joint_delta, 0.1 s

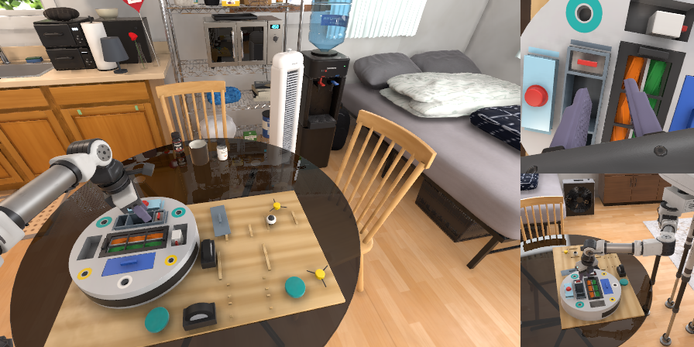R joints -56 98 95 83 71 78 54, 816 96 144, 5 -23 -97, -98 -20 0, 35. Torso joints 591. Base. Camera 250 -32 656, 73 -30 -61, -37 -93 0

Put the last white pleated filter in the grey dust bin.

R453488490563493445401500 B500500500
